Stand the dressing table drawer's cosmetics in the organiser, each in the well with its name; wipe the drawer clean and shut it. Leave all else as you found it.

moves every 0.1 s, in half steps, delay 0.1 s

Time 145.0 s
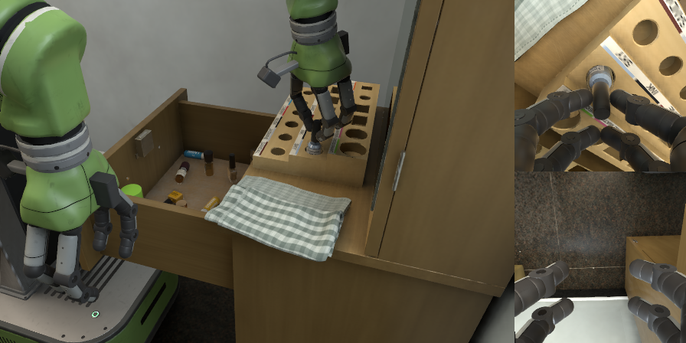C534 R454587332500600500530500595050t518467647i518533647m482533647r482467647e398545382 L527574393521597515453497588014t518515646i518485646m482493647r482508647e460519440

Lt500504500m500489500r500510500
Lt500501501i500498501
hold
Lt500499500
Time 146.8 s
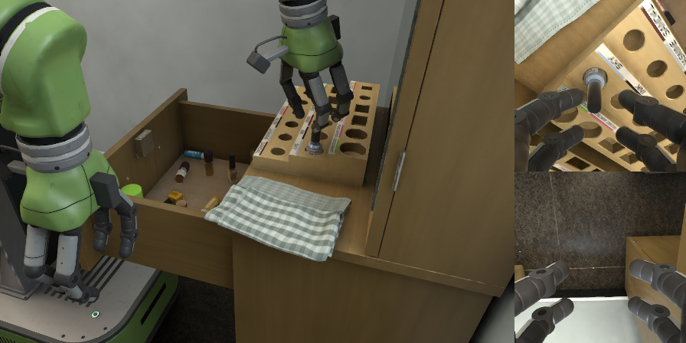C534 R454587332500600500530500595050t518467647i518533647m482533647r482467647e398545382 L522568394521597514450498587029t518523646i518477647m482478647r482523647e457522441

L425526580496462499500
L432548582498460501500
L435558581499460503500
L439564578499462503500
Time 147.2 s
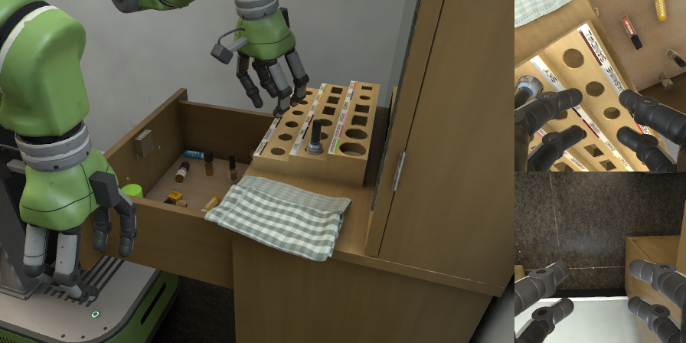C534 R454587333500600500530500595050t518467647i518533647m482533647r482467647e398545382 L506571408519597515431502572030t518523646i518477647m482477647r482523647e445535453

L440566576501464502500
Re502502499 L442570575501468502500e448528562
L444574574503470501500
L448576573503472501500
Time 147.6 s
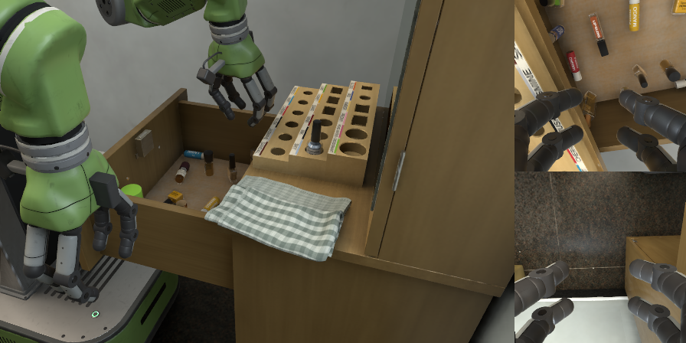C534 R454587333500600500530500595050t518467647i518533647m482533647r482467647e398546382 L494585424514597518415503553030t518523646i518477647m482477647r482523647e433543467

L449578571503476503500
L448578569503478503500
L450578568504482501500
L453574563504486501500
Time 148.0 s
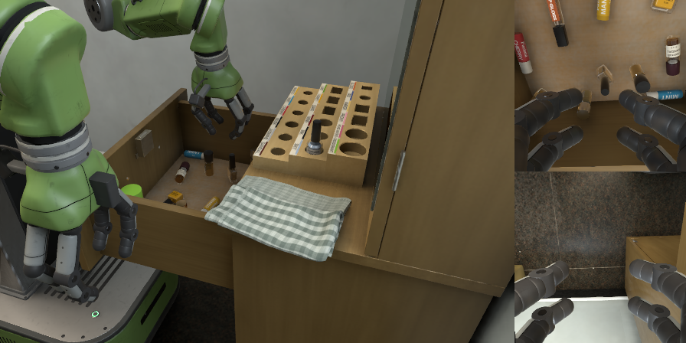C534 R454587333500600500530500595050t518467647i518533647m482533647r482467647e398546382 L483601438510597522407501537030t518523646i518477647m482477647r482523647e423550479

L457568557503490501500
L468552544
L477534528
L487516512
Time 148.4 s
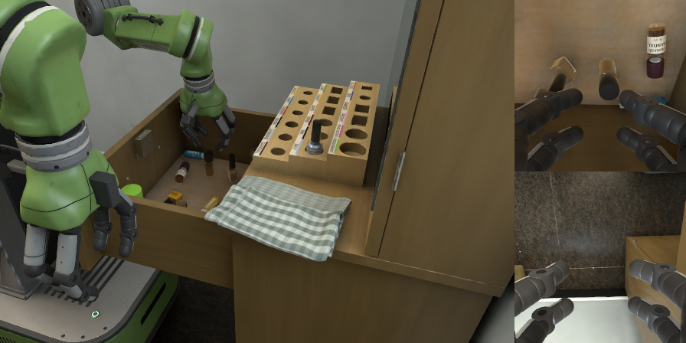C534 R454587333500600500530500595050t518467647i518533647m482533647r482467647e398546382 L474615450507597525405500530030t518523646i518477647m482477647r482523647e414555488

hold
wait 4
L500498500
hold
L500500500
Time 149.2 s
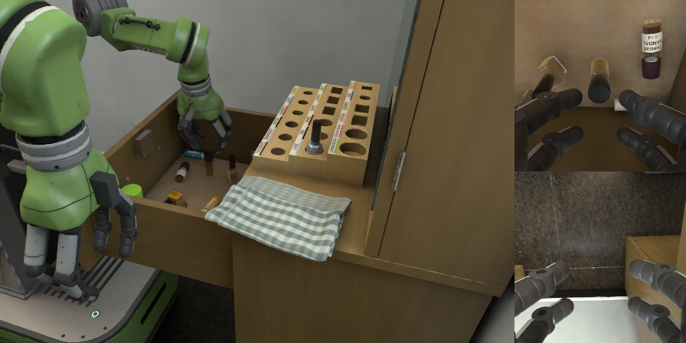C534 R454587333500600500530500595050t518467647i518533647m482533647r482467647e398546382 L473617451507597524405500530030t518523646i518477647m482477647r482523647e413556489

hold
hold
L499508504
L500516506
L502524508
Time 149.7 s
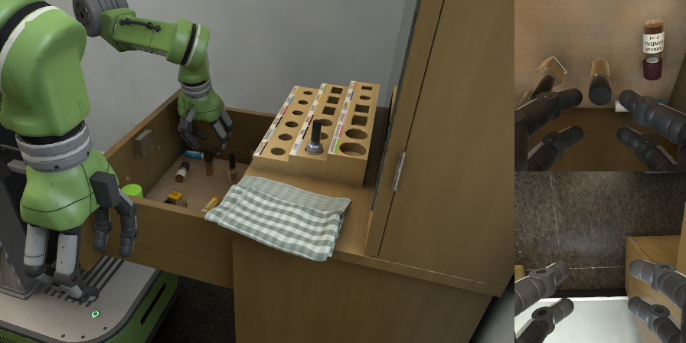C534 R454587333500600500530500595050t518467647i518533647m482533647r482467647e398546382 L473618451507597525405499530030t518523646i518477647m482477647r482523647e413556489

L502524508
L500524506
L500518506
L501510504
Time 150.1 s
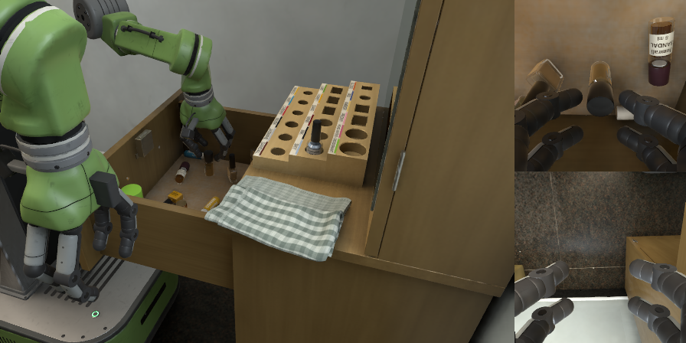C534 R454587333500600500530500595050t518467647i518533647m482533647r482467647e398546382 L474623452507597525405499530030t518523646i518477647m482477647r482523647e413557489

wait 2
L498500501
Lt500498500i500503500m500504500r500497500
Lt500495500i500505500m500506500r500495500
Li500505500r500495500
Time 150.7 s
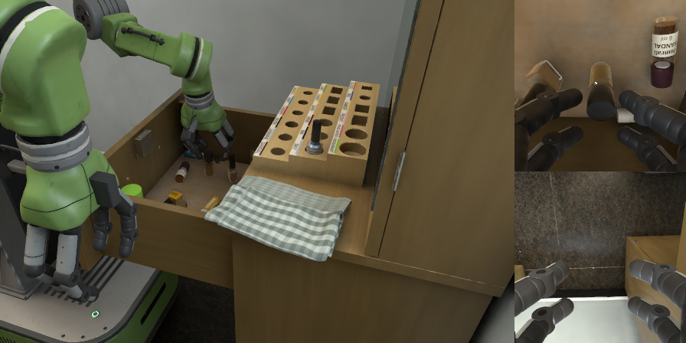C534 R454587333500600500530500595050t518467647i518533647m482533647r482467647e398546382 L474624453507597525405499530029t518523646i518477647m482478647r482523647e413557489

Lt500495500i500506500m500506500r500495500
Lt500495500i500506500m500506500r500495500
Lt500500501i500503500m500506500r500495500
Lt500501500i500500499m500506500r500495500
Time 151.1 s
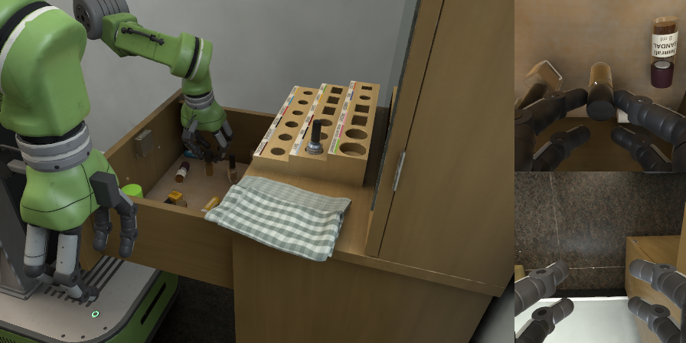C534 R454587333500600500530500595050t518467647i518533647m482533647r482467647e398546382 L474624453507597524405500530019t518517647i518482647m482485647r482517647e413557489

Lm500506500r500495500
Lm500506500r500495500
Lm500506500r500495500
Lr500494500
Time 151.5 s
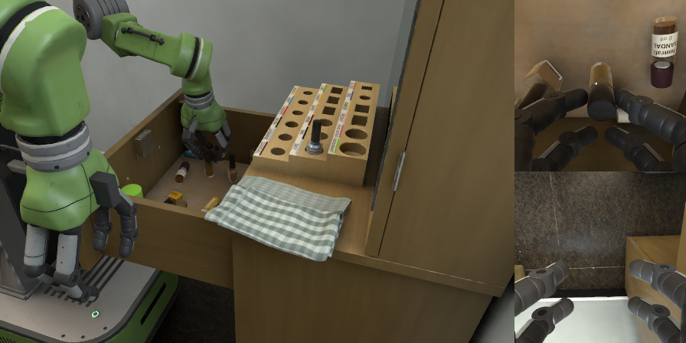C534 R454587333500600500530500595050t518467647i518533647m482533647r482467647e398546382 L474624453507597524405499530021t518519647i518482647m482492647r482511647e413557489

Lr500494500
Lt500494498i500507498m500508496r500493497
Lt500486495i500518493m500518490r500484491
Lt500480492i500527488m500528483r500475484
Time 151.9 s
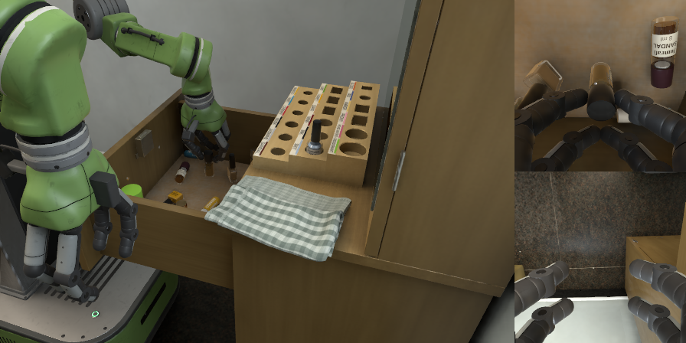C534 R454587333500600500530500595050t518467647i518533647m482533647r482467647e398546382 L474624453507597525405500530018t518517646i518483646m482495647r482507647e413557489

Lt500481492i500527487m500528483r500474484
Lt500481491i500527487
hold
hold
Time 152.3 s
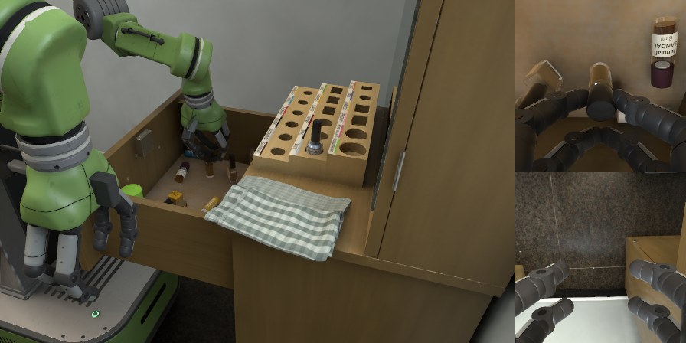C534 R454587333500600500530500595050t518467647i518533647m482533647r482467647e398546382 L474624453507597525405500530015t518515646i518484646m482496646r482506646e413557489

L502480499e502506499
L505456496498498501500e505500496
L515432489497498503500
L526416481496500508500
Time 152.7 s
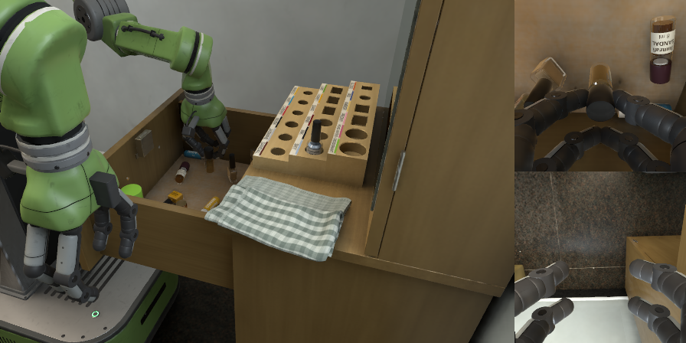C534 R454587333500600500530500595050t518467647i518533647m482533647r482467647e398546382 L474620452507597524405500530015t518515646i518484646m482496646r482506646e413558489

L536410474493500513500
L542410468490500516500
L549416462490500516500
L553418460492500513500
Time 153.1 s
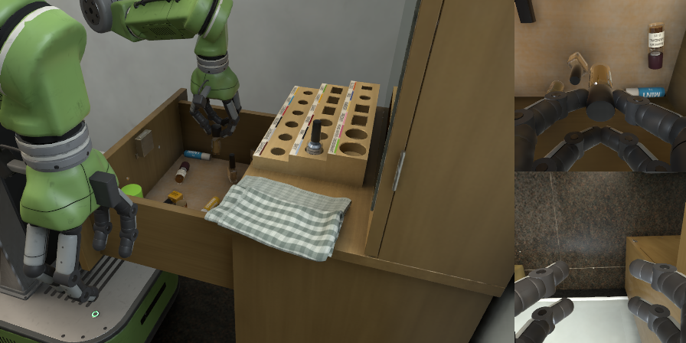C534 R454587333500600500530500595050t518467647i518533647m482533647r482467647e399546382 L481603447500598519405494530015t518515646i518484646m482496646r482506646e421551483

L554422460494500508500
L556422459
L557422461503500495500
L558424465507500489500
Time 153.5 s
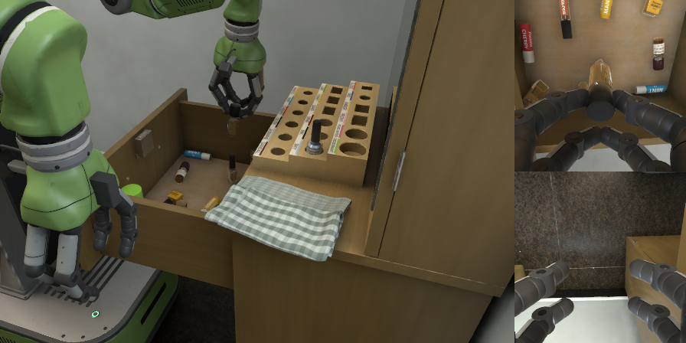C534 R454587333500600500530500595050t518467647i518533647m482533647r482467647e398546382 L492587438493599515405489530015t518515646i518484646m482496646r482506646e435538474

L560428464510500484500
L565436461511500482500
L568460462510500484500
L564484463507500487500
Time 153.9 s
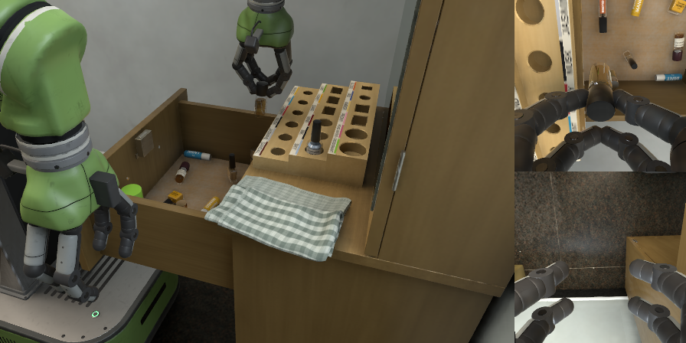C534 R454587333500600500530500595050t518467647i518533647m482533647r482467647e398546382 L506572430502598522405496530015t518515646i518484646m482496646r482506646e445528464

L550500474
L533506483
L515506493
hold
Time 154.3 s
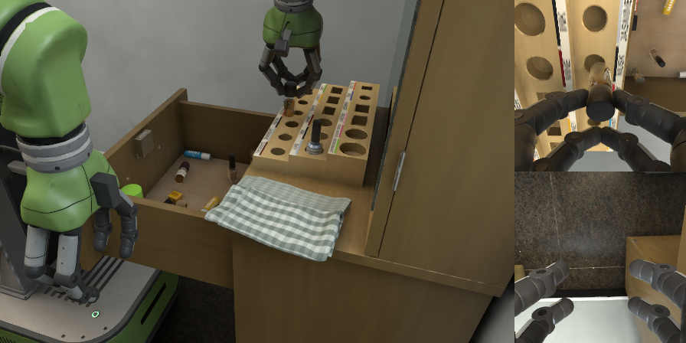C534 R454587332500600500530500595050t518467647i518533647m482533647r482467647e398546382 L517571424507597525404499529015t518515646i518484646m482496646r482506646e454524456

hold
L497500503499500498500
hold
hold
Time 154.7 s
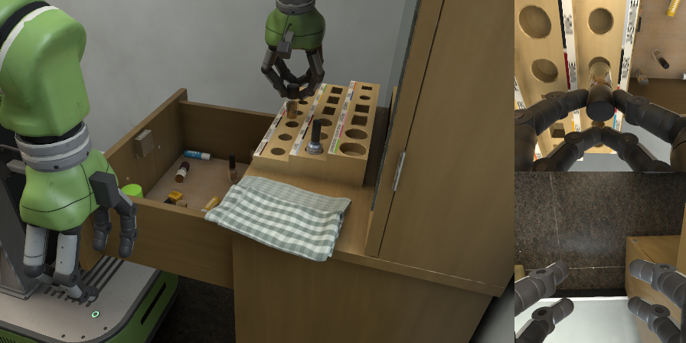C534 R454587333500600500530500595050t518467647i518533647m482533647r482467647e398546382 L517571424508597525404500529015t518515646i518484646m482496646r482506646e454525456

L499504504
L499508504
L499512504
L501510502
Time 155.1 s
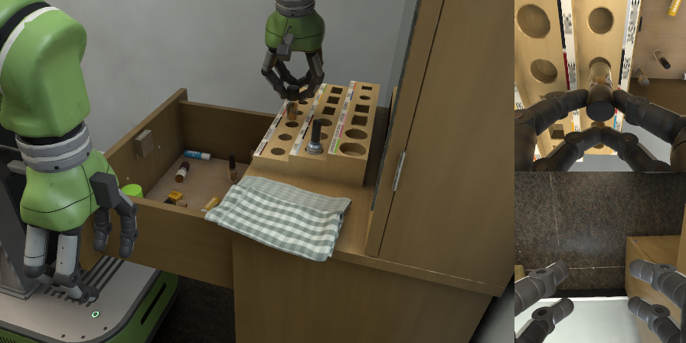C534 R454587333500600500530500595050t518467647i518533647m482533647r482467647e398546382 L517572424508597525404500529015t518515646i518484646m482496646r482506646e454526456

L501510502
L499510503
L497512503
L496510501
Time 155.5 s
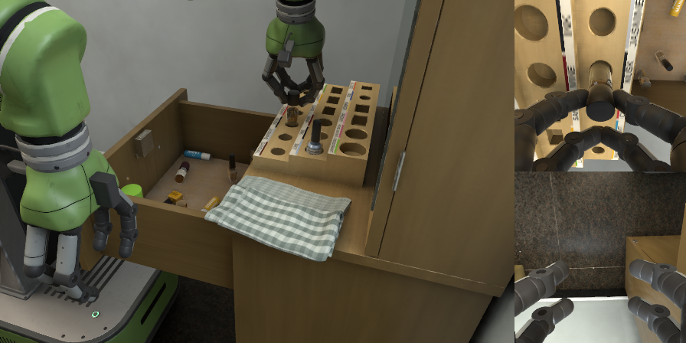C534 R454587333500600500530500595050t518467647i518533647m482533647r482467647e398546382 L518575424508597525404500529015t518515646i518484646m482496646r482506646e454527457

L498510501
L498510501
L499510503
L499508503
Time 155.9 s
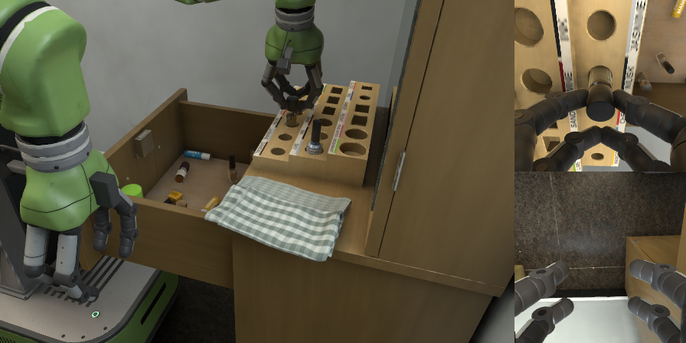C534 R454587333500600500530500595050t518467647i518533647m482533647r482467647e398546382 L517577424508597525404500529015t518515646i518484646m482496646r482506646e453529457

hold
hold
hold
hold
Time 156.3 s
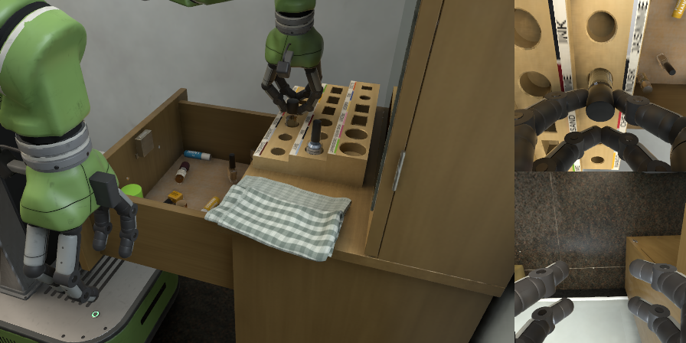C534 R454587333500600500530500595050t518467647i518533647m482533647r482467647e398546382 L517578424508597525404500529017t518516647i518483647m482495647r482507647e453529457

Lt500487495i500520492m500520489r500481490
Lt500496499i500506499m500506498r500494498
Lt500501500i500499500m500499500r500501500
Lt500501500i500499500m500499500r500501500
Lt500502499i500499499m500498499r500501499
Lt500502499i500498499m500498499r500502499
Lt500506500i500494500m500492500r500508500
Lt500508500i500492500m500486500r500513500
Lt500505501i500494501m500486501
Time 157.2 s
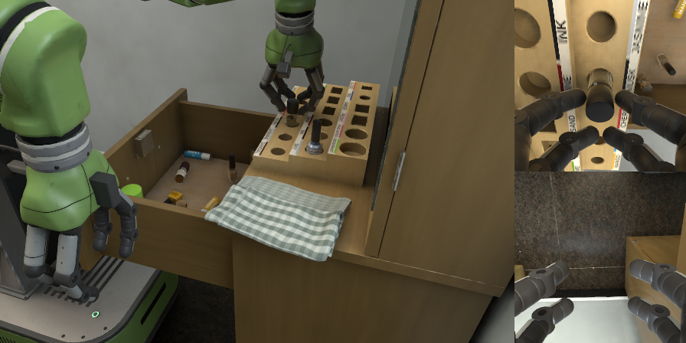C534 R454587333500600500530500595050t518467647i518533647m482533647r482467647e398546382 L517578424508597525404500529026t518521646i518479646m482490646r482512646e453529457

Lt500501500i500498500m500490500r500508500
Lt500498500i500502500
Lt500498500i500503500
hold
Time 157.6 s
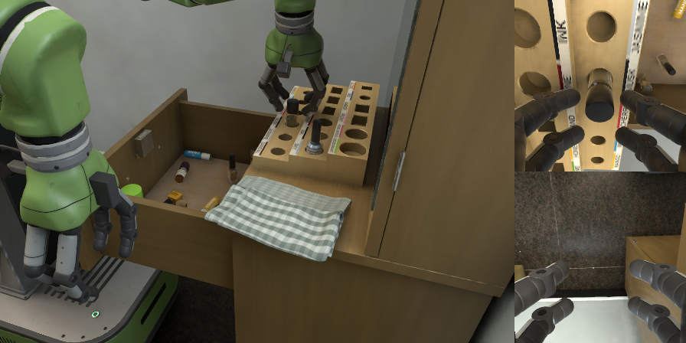C534 R454587333500600500530500595050t518467647i518533647m482533647r482467647e398546382 L517578424508597525404500529032t518523646i518476646m482478647r482522646e453529457

hold
hold
L494478495
L486458488
L457458471492496494500
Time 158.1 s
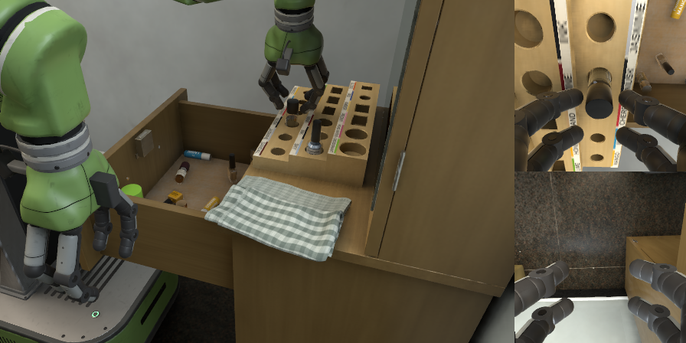C534 R454587333500600500530500595050t518467647i518533647m482533647r482467647e398546382 L517576423508597524404500530029t518523646i518478646m482478647r482522646e453528456

L425476461483490486500
L406504460472488484500
Re502498499 L401530466462488487500e418572551
L409556476454492494500
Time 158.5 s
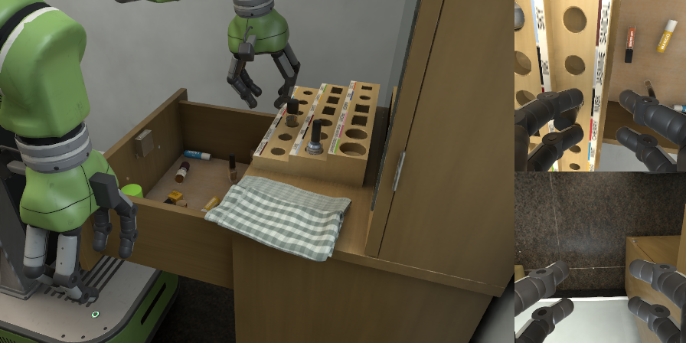C534 R454587332500600500530500595050t518467647i518533647m482533647r482467647e398546382 L502573415516598511403513522029t518523646i518478646m482478647r482523646e442531459

L419572483448498500500
L429582487441504506500
L433588486439506513500
L435588481440504521500
